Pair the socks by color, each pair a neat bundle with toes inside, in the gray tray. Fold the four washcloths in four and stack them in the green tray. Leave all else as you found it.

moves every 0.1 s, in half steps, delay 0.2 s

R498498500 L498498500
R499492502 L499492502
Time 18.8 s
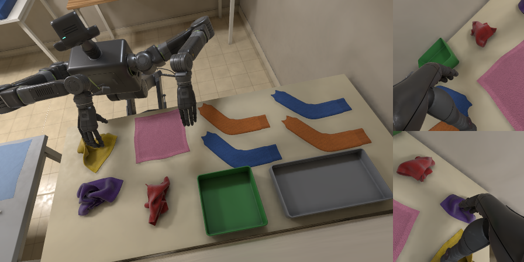C560 R378671352500600500505500400096t515488623i521606624m504606625r487607622l472604602e297625370 L467677377500600500495500600096t515512623i521394624m504394625r487393622l472396602e490642474

R497482505e503486503 L497480503e499482504
R497466505498500500500e502472510 L497466505498500499500e500464506
R497452505498500499500e501460514 L497452505e503452505
R497444505e502454516 L497444505e506452500
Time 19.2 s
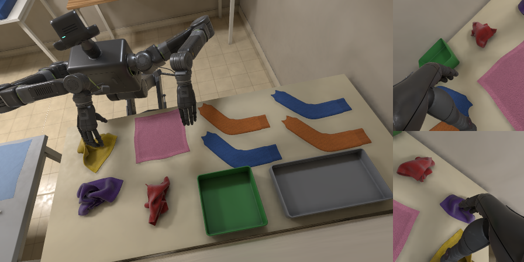C560 R378668353500600500505500400096t515488623i521606624m504606625r487607622l472604602e297624370 L467674377500600500495500600096t515512623i521394624m504394625r487393622l472396602e490641474

R499440502e502450516 L498440500e507452496
R498446499e502450516 L498446499e507454496
R498454499e503454514 L498454499e506456499
R498456499e503456512 L498456499e506460499
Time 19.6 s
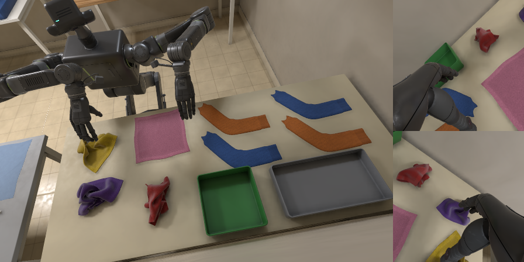C560 R378657353500600499505499400096t515488623i521606624m504606625r487607622l472604602e297615373 L467663377500600499495501600096t515512623i521394624m504394625r487393622l472396602e491631475

R498456500e503458512 L498454500e506460499
R498456500e503456512 L498454500e506460499
R498454500e503454512 L498452499e505460497
R498458499e502458510 L498456499e505460497
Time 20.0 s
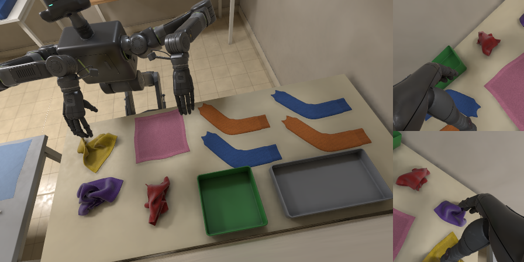C560 R378648353500600499505499400096t515488623i521606624m504606625r487607622l472604602e297606376 L467654377500600499495501600096t515512623i521394624m504394625r487393622l472396602e492623474

R498456499e504456507 L498454499e503460497
R498458499e504456507 L498456499e503458497
R498456499e504456507 L498456499e503456497
R498464499e503460505 L498462499e502454500
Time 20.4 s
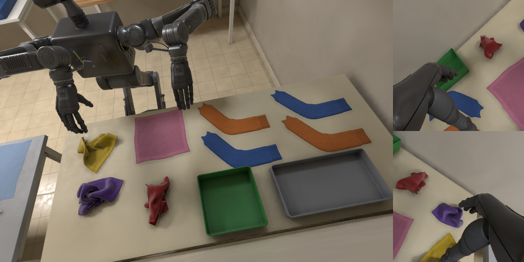C560 R378639353500600499505499400096t515488623i521606624m504606625r487607622l472604602e297597378 L467645377500600499495501600096t515512623i521394624m504394625r487393622l472396602e493615473

R498474499502500500500e502470501 L498472499502500500500e500458502
R498488499
L498496499
hold
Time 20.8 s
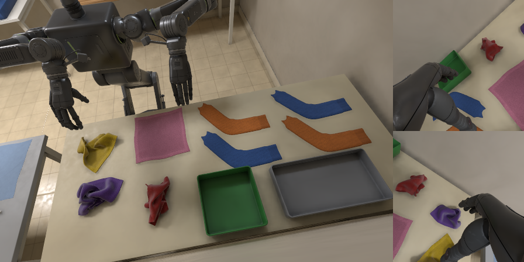C560 R378633353500600500505500400096t515488623i521606624m504606625r487607622l472604602e297589379 L467639377500600500495500600096t515512623i521394624m504394625r487393622l472396602e494606473

R498496500
hold
hold
B500501500
B500504500
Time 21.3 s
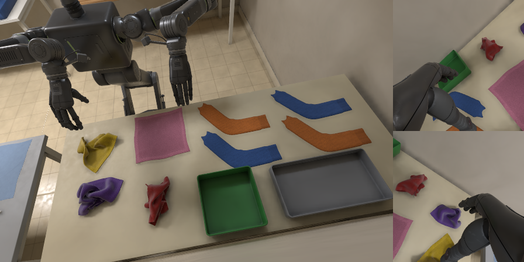C560 R378633353500600500505500400096t515488623i521606624m504606625r487607622l472604602e297589379 L467639377500600500495500600096t515512623i521394624m504394625r487393622l472396602e494606473

B499508501
B499513501
B499518502
B499523502
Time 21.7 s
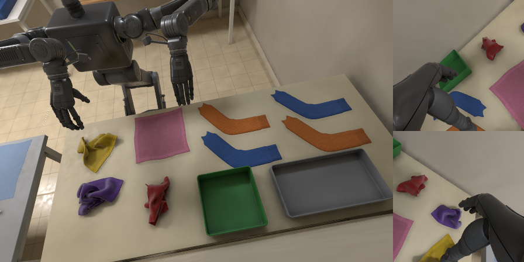C560 R380633353500600500505500400096t515488623i521606624m504606625r487607622l472604602e298589379 L469639377501600500495500600096t515512623i521394624m504394625r487393622l472396602e495606473

B498527502
B498531502
B498535503
B498539503
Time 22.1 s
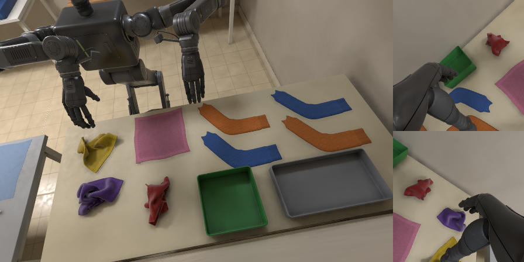C560 R391633354500600500505500400096t515488623i521606624m504606625r487607622l472604602e308589379 L479639379500600500495500600096t515512623i521394624m504394625r487393622l472396602e504606475

B497542503
B497546504
B497549505
B496552504
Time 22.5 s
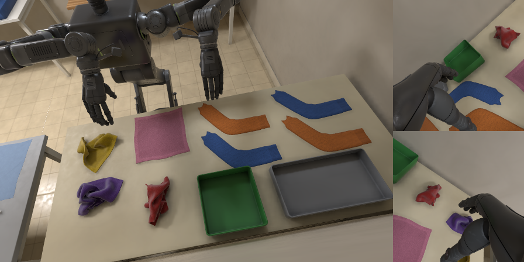C560 R408633356500600500506500400096t515488623i521606624m504606625r487607622l472604602e324589381 L497639382500600500494500600096t515512623i521394624m504394625r487393622l472396602e520606478

B496555504
B496558505
B496560505
B496561505
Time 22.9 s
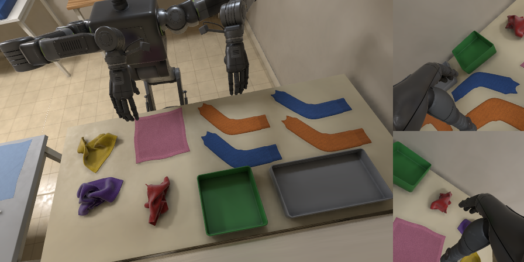C560 R431633359500600500508500400096t515488623i521606624m504606625r487607622l472604602e346589383 L520639386500600500493500600096t515512623i521394624m504394625r487393622l472396602e541606482

B496563505
B496564505
B496564505
B496564505
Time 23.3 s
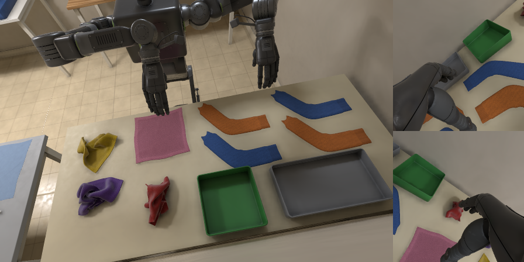C560 R459633363500600500509500400096t515488623i521606624m504606625r487607622l472604602e373589386 L547639391500600500491500600096t515512623i521394624m504394625r487393622l472396602e566606488

B496565506
B496565506
B496563505
B495562505
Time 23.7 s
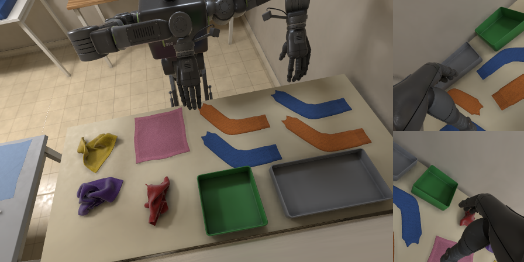C560 R487633368500600500511500401096t515488623i521606624m504606625r487607622l472604602e401589389 L574639397501600500490500599096t515512623i521394624m504394625r487393622l472396602e592606494

B495562505
B496560505
B497557505
B497554505
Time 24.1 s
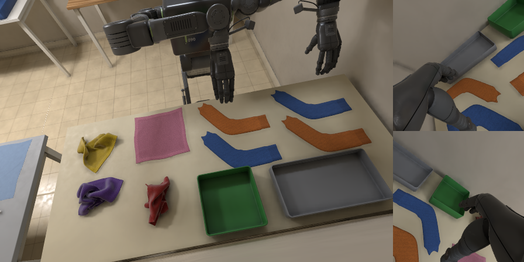C560 R514633373500600500512500401096t515488623i521606624m504606625r487607622l472604602e428589393 L601639404500600500488500599096t515512623i521394624m504394625r487393622l472396602e618606501

B497552504
B497549503
B497546503
B497542504
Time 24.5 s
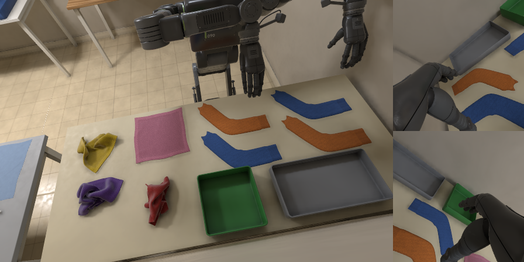C560 R538633377500600500513500401096t515488623i521606624m504606625r487607622l472604602e452589396 L625639409500600500487500599096t515512623i521394624m504394625r487393622l472396602e640606506

B497539504
B498535503
B498531502
B498526502
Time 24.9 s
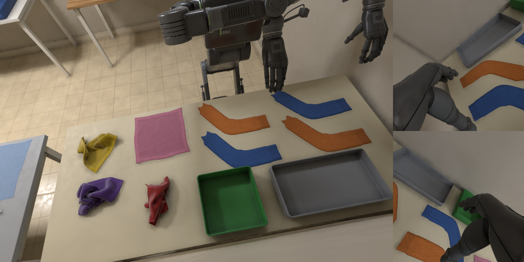C560 R556633381500600500514500401096t515488623i521606624m504606625r487607622l472604602e470589399 L642639414500600500486500599096t515512623i521394624m504394625r487393622l472396602e658606511

B498522502
B499517502
B500512501
B500508501
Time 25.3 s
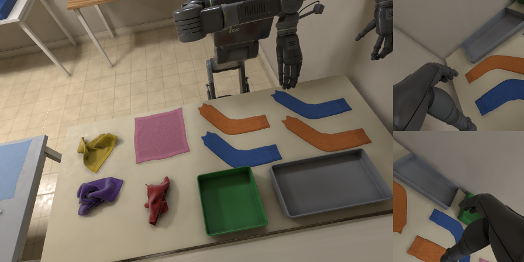C560 R567633384500600500515500401096t515488623i521606624m504606625r487607622l472604602e482589401 L653639417500600500485500599096t515512623i521394624m504394625r487393622l472396602e669606515

hold
hold
hold
hold
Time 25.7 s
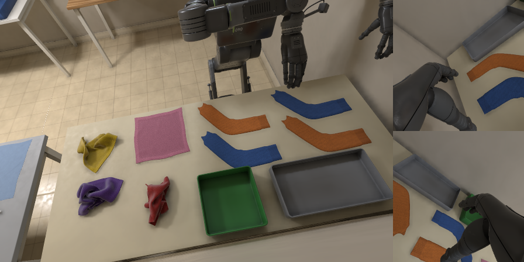C560 R570633384500600500515500401096t515488623i521606624m504606625r487607622l472604602e486589402 L656639418500600500485500599096t515512623i521394624m504394625r487393622l472396602e673606516

hold
hold
R506514500500496500500t500505501i500495501m500494500r500495500l500496502 L503512487t500495501i500505501m500506500r500506500l500504502
R512532499500492500500t500511501i500489501m500489500r500489500l500492504 L507528471t500489501i500511501m500511500r500511500l500508504
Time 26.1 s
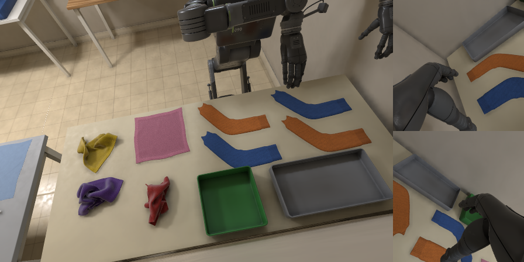C560 R570633384500600500515500401096t515488623i521606624m504606625r487607622l472604602e486589402 L656639418500600500485500599096t515512623i521394624m504394625r487393622l472396602e672606516

R520550499500488500500t500511501i500487501m500488500r500488500l500493504 L511544454t500489501i500513501m500512500r500512500l500507504
R526556498500488500500t500512500i500488500m500488500r500488500l500495502 L518550446t500488500i500512500m500512500r500512500l500505502
R533566498500486500500t500512500i500489500m500488500r500488500l501494503 L520558439t500488500i500511500m500512500r500512500l501506503
R535572500500484500500t500512500i500489500m500488500r500488500l501492503 L523562435t500488500i500511500m500512500r500512500l501508503
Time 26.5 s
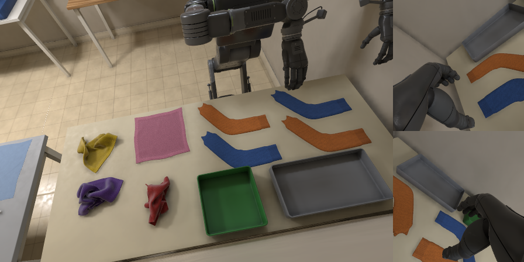C560 R573640384500600500521500402079t515499624i521593626m504594625r488595622l472597606e488592400 L658645411500600500485500599079t515501624i521407626m504406625r488405622l472403606e675610511

R537578501500482498500t500504500i500499500m500499500r500494500l500490502 L521568429t500496500i500501500m500501500r500506500l500510502
R537580499500482498500t501514499i500494499m500497499r500495500l500490501 L523572426t500486499i500506499m500503499r500505500l500510501
R539584499500480498500t500503500i500496500m500496500l500497500 L522576424t500497500i500504500m500504500l500503500
R539588501500478500500t500502500l500498500 L524576424t500498500l500502500
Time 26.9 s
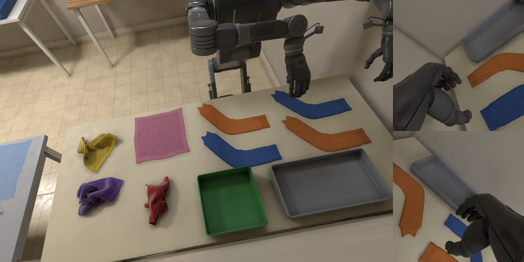C560 R581655384500600500532500405058t515511624i521583626m504584625r488582622l473585609e493600398 L663659398500600500485500599058t515489624i521417626m504416625r488418622l473415609e677625498

R539590501500478500500t500503500i500497500m500499500 L524578424t500496500i500503500m500501500
R537588501500476500500t500499500i500500499m500499500l500498500 L523580426t500501500i500500499m500501500l500502500
R535588500500474498500i500501500 L520580431498498500500i500499500
R533586500500470498500 L519576437
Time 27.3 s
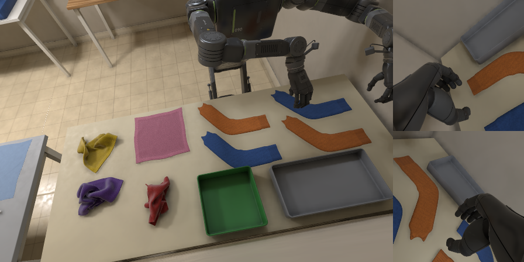C560 R589673384499600501546501411046t515517624i521577625m504580625r488580622l472582609e499610397 L668675382500600501485499599046t515482624i521423625m504420625r488420622l473418609e675642484

R527584500498468499500 L517574444
R523580501498468499500 L512572450
R518576500500476498500e514558505 L508572459
R516572498500484500500e508576508 L506570466
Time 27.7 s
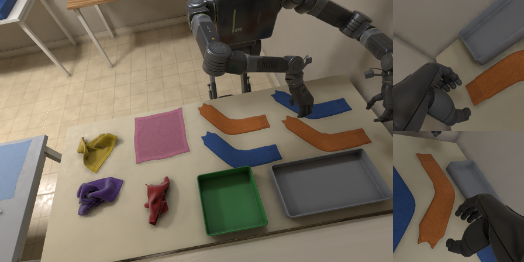C560 R596691383500600500563500423049t515515624i521579625m504579625r488580622l472581609e503621396 L672692370499600501484499599049t515485624i521421625m504421625r488420622l473419609e669652472

R512572499500492500500e505590513 L505570470
R510574500e507596519 L504572474
R506564499e505584521 L501562479
R504550499e505568521 L501548485
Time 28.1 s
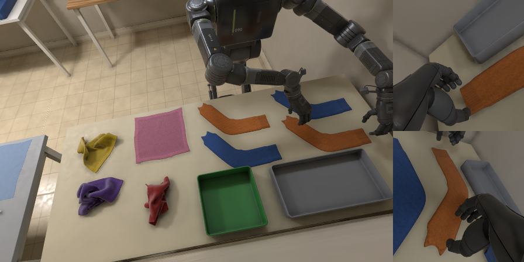C560 R599705383499600500571501430049t515515624i521579625m504579625r488580622l472581609e505636398 L674705363499600500484499599049t515485624i521421625m504421625r488420622l473419609e663658465

R502526501 L500526492
R500508502
R498498500
hold
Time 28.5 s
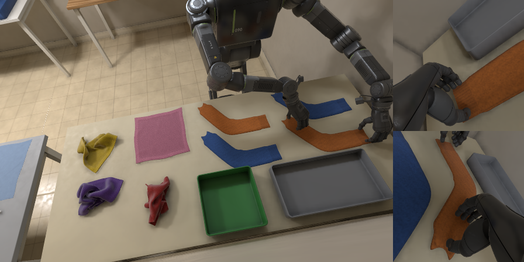C560 R601716382500600500571501430049t515515624i521579625m504579625r488580622l472581609e505649402 L675716359499600500484500599049t515485624i521421625m504421625r488420622l473419609e659662460

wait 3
R496494501 L497494503
hold
L497494503
R497498503
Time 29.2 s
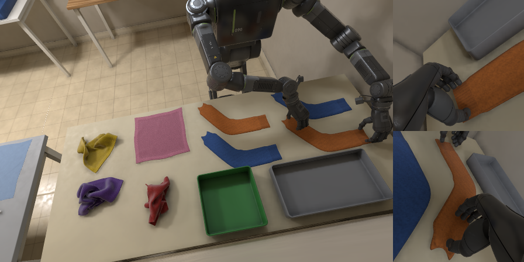C560 R601715382500600500571500430049t515515624i521579625m504579625r488580622l472581609e505649402 L674715359499600500484500599049t515485624i521421625m504421625r488420622l473419609e659662460

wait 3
R499502502 L496500501
R499504502 L496504501
R499506502 L499506502
R498504500 L499504502
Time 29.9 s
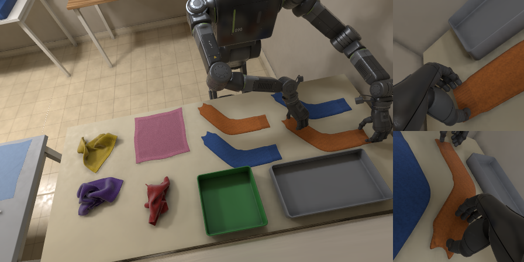C560 R600715382500600500571500430049t515515624i521579625m504579625r488580622l472581609e505649401 L674715360499600500484500599049t515485624i521421625m504421625r488420622l473419609e659662461

R498506500 L499504502
R498506500 L496504501
R499506502 L497506503
R499504502 L497504503
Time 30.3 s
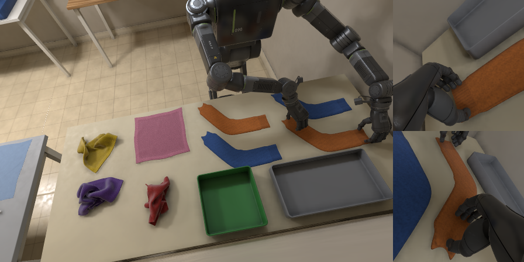C560 R601717382500600500571500430049t515515624i521579625m504579625r488580622l472581609e505650402 L674717360499600500484500599049t515485624i521421625m504421625r488420622l473419609e659663460

R499504502 L499504502
R496504501 L498502500
R496506501 L498504500
R498506500 L498504500
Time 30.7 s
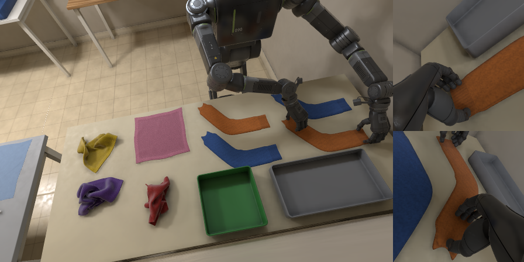C560 R601718382500600500571500430049t515515624i521579625m504579625r488580622l472581609e506651402 L674718360499600500484500599049t515485624i521421625m504421625r488420622l473419609e659663460

R498504500 L499504502
R498506500 L499506502
hold
L499506502
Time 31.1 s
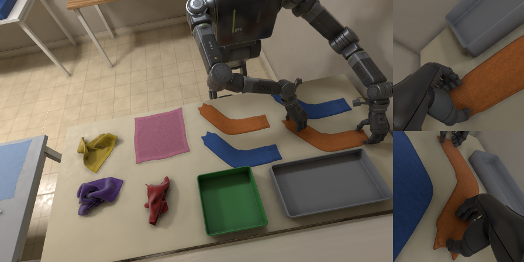C560 R601720382500600500571500430049t515515624i521579625m504579625r488580622l472581609e506651402 L674720360500600499484500599049t515485624i521421625m504421625r488420622l473419609e658664460

L499506502502500500500
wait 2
Rt500503500i500499500r500495500l500496500 Lt500497500i500502500r500504500l500504500
Rt501513498i500493499m500497499r500493500l500494500 Lt501486498i500507499m500503499r500506500l500506500
Rt501523495i500488498m500494499 Lt502476495i500512498m500506499
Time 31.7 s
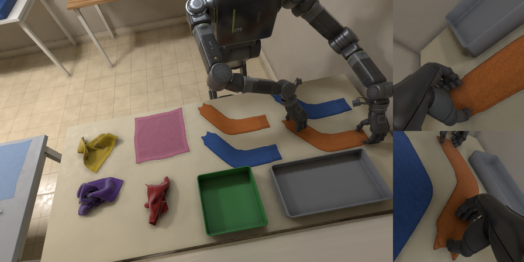C560 R601720382500600500571500430048t515515624i521578625m504578625r488580622l472581609e506651403 L674720359500600499484501599049t515485624i521421625m504421625r488421622l473419609e658664460

Rt501523495i500487498m500493499r500496500l500496500 Lt502476495i500513498m500508499r500504500l500504500
Rt501518495i500488498m500493499r500496500l500495500 Lt501483495i500511498m500508499r500505500l500505500
R495504505t500505499i500494499m500494500r500494500l500494500 L497504505t500496500i500506500r500507500l500507500
Rt499496503i500498501r500494500l500494500 L497504505t499504503i500501501m500503501r500507500l500507500
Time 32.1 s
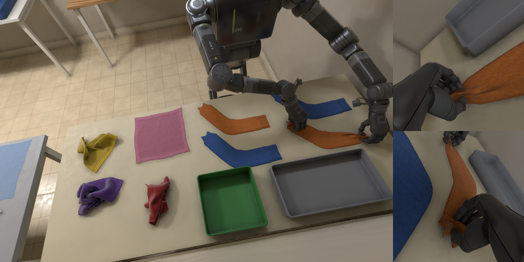C560 R601720382500600500571500430016t516538620i521567623m504572624r488572622l472574609e506652403 L674720359500600499484501599015t517461620i521434623m504429623r488427622l473426609e658664460

R497504503t499491504i500501502m500499502r500495500l500495500 Lt499508503i500499501r500505500l500505500
Rt499492503m500500501r500496500l500496500 Lt499507502r500505500l500504500
Rm500499501r500496500l500496500 L499506504t499506502i500498501m500501501l500503500
Rt500497501i500502501r500498500l500498500 L499508502m500500501r500502500l500501500
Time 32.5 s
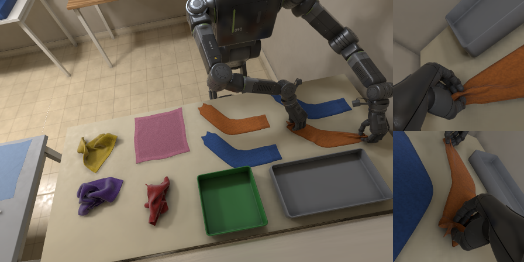C560 R601720382500600500571500430014t516536622i521562624m504567624r488565622l472567609e506652403 L674720359500600499484501599014t516464622i521437624m504433624r488435622l472433609e658664460

Rt500495501i500505501m500502501r500503500l500503500 Lt500506501i500496501m500498501r500497500l500497500
Rt500491501i500508501m500504501r500508500l500508500 Lt500510501i500493501m500495501r500492500l500492500
Rt500490501i500509501m500505501r500508500l500509500 L499506504t499511501i500492501m500494501r500491500l500492500
Rt500492501i500508501m500505501 Lt499510501i500492501
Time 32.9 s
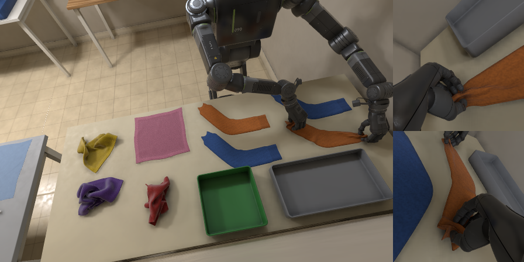C560 R601720382500600500571500430019t515531623i521563624m504567624r488565622l472567609e506652403 L674720359500600499484501599019t516468623i521436624m504434624r488436622l472433609e658664460

Rt500494501i500507501m500505501 L499508502t500508501i500494501m500496501
R496506501t500502501i500502501m500501501r500495500l500495500 Lt500499501i500499501m500499501r500505500l500504500
Rt500509499i500497500m500498500r500494500l500493500 Lt501489499i500505500m500502500r500506500l500505500
R496506501t501517496i500493499m500496499 L497508503t502478495i500510498m500505499
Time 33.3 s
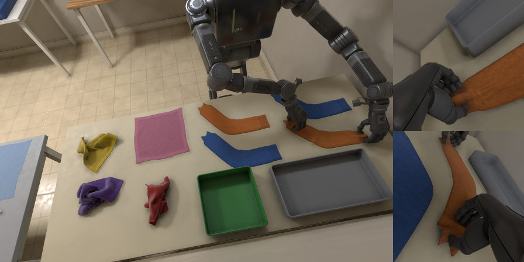C560 R601720382500600500571500430033t515523624i521570625m504571625r488571622l472574609e506651403 L674720359500600499484501599033t515477624i521429625m504429625r488428622l472427609e658664460

Rt501518495i500491498m500495499r500497500l501497500 Lt503474491i500513496m500507498r500503500l500503500
Rt502518494i500490498m500494499l501498500 L497506505t502480492i500512496m500507498r500503500l500503500
Rt501510497r500498500l500498500 Lt500493498i500506499m500504500r500503500l500503500
Rt501512496i500491498m500494499r500497500l500497500 Lt501491497i499508498m500504500r500503500l500503500
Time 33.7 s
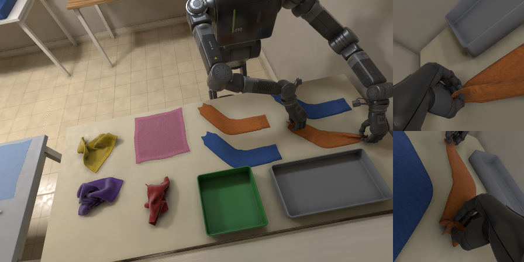C560 R601720382500600500571500430009t516540620i521563624m504566624r488565622l472567609e506652403 L674720359500600499484501599002t517455618i521440623m504436623r488435622l472432609e658664460

Rt501508497i500492498r500497500l500497500 Lm500504500r500503500l500503500
R497504503t501513494i500489497m500494499r500496500l500496500 L499506504t501488495i500511497m500505499r500503500l500504500
R497506503t501512495 Li500511497r500503500
Rt502515493i499487496m500494499r500497500l500497500 Lt501486494i500513496m500505499l500502500
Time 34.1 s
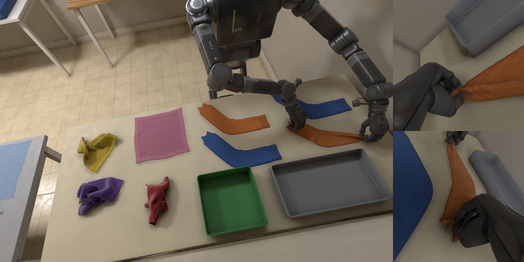C560 R601720382500600500571500430000t517545620i521560624m504561623r488561622l472563609e506652403 L674720359500600499484501599000t517454619i520440623m504439623r488439622l472436609e658664460

Rt502517492i499486495m500494498 Lt501485493i499514496m500505499r500502500l500502500
Rm500493498r500498500l500498500 L499506502t501484492i499514495m500506498r500502500
Rt502518492i499485495r500498500l500498500 Lt502483492i499515495r500502500l500502500
Rt502518491 Lm500506498r500502500l500502500
Ri499484494m501493497r500498500l500498500 Li499516494
R496506501t502519490i500483494m501492497 Lt502482491r500502500l501502500
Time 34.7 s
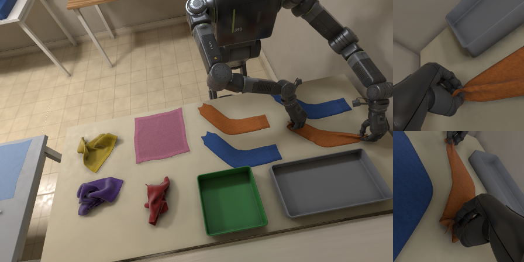C560 R601720382500600500571500430000t517546620i521560624m504559624r488557622l472559610e506652403 L674720359500600499484501599000t517454620i521440624m504442623r488443622l472440609e658664460

L499506502m501506498
hold
Rt502520490r500499500l500499500 Li500517494
Ri498483494 Lt502481491
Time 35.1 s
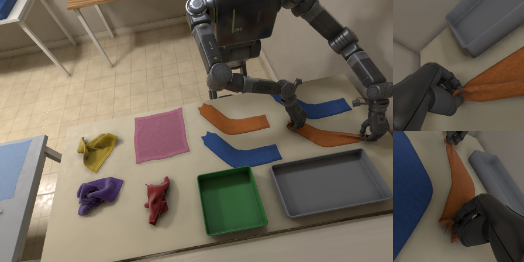C560 R601720382500600500571500429000t517546621i522560625m504557624r488555622l472557609e506651403 L674720359500600499484501599000t516454620i520440625m504443624r488445622l473443609e658664460

Rr500499500
Rt502521489i498482493m500493497r500499500 Lm500506497r500501500l500501500
Rl501499500 Lt502480490i500518493m500507497
Rr500499500
R496504501 L499504504
R498488499e498504500 L499488502l500501500
R499466496e496504501 L499466502r500501500
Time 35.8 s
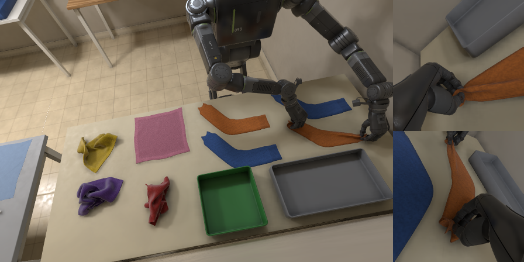C560 R601720382500600500571500430000t516546621i520560625m504556624r488554622l473555609e506651403 L674720359500600499484501599000t517453621i520440625m504443624r488446622l473444609e658664460

R500440494e495488495 L499438502
R503424495 L497420503i500519493
R503420495 L495418503m501507497
R501424498 L495422503i499519493
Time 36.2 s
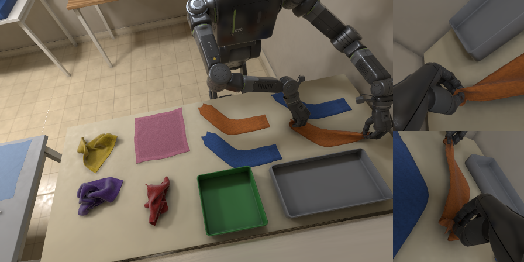C560 R601712381500600500571500429000t516546621i520560625m504556624r488553622l473555609e505651402 L674712359500600500484500599000t517453621i521439625m504443624r488447622l473445609e660662461

R495436497 L490436502t501480489
R487446499 L484446502
R471452501 L467454502
R455456503 L453454503
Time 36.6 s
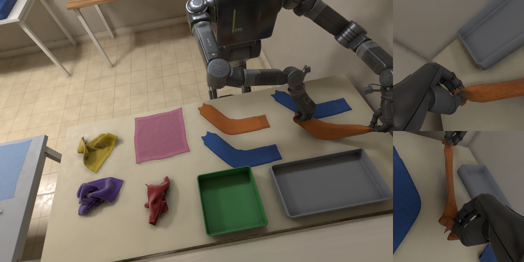C560 R601698380500600500571500430000t516546621i520560625m504556624r488553622l473555609e504643399 L673698360500600500484500599000t517453621i522440626m504444624r488447622l473445609e663657461

R439458503 L437454503l500501500
R426458502 L425456504
R416460502e419486491 L413460505
R410464502 L407464507
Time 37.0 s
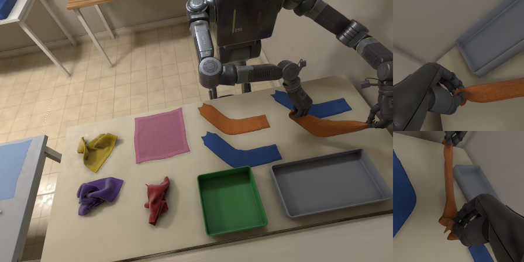C560 R592690380500600500571500429000t516546621i520560625m504556624r488553622l473555609e496638397 L663690360500600500484500599000t517453621i522440626m504444624r488447622l473445609e663655461

R404470503 L402468506
R402472502 L402472506
R404478503 L402478506
R408484504 L406482505
